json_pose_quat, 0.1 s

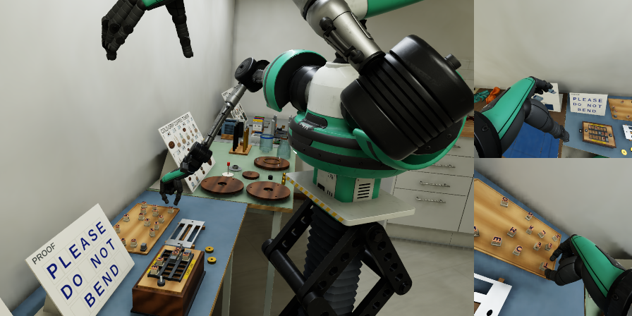R 320 -500 52, 0 1 -100, 82 -57 -1, 9, tips 15 30 125, 15 64 125, 7 44 74, -10 40 66, -21 39 60. L 453 83 596, 0 -35 -94, -100 0 0, 96, tips 15 12 123, 21 -106 124, 4 -106 125, -13 -107 122, -28 -104 102. Base. Camera 524 677 611, -34 -89 -31, -94 34 6
{"right": {"position": [0.320, -0.500, 0.052], "rotation": [0.004, -0.886, -0.464, 0.000], "gripper": 0.009, "thumb": [0.015, 0.030, 0.125], "index": [0.015, 0.064, 0.125], "middle": [0.007, 0.044, 0.074], "ring": [-0.010, 0.040, 0.066], "little": [-0.021, 0.039, 0.060]}, "left": {"position": [0.453, 0.083, 0.596], "rotation": [0.126, 0.695, -0.697, 0.124], "gripper": 0.096, "thumb": [0.015, 0.012, 0.123], "index": [0.021, -0.106, 0.124], "middle": [0.004, -0.106, 0.125], "ring": [-0.013, -0.107, 0.122], "little": [-0.028, -0.104, 0.102]}, "base": [0.000, 0.000, 0.000]}

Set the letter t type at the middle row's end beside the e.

{"right": {"position": [0.321, -0.500, 0.042], "rotation": [0.000, -0.886, -0.464, -0.003], "index": [0.015, 0.063, 0.125], "little": [-0.021, 0.039, 0.059]}, "left": {"position": [0.453, 0.084, 0.596]}}
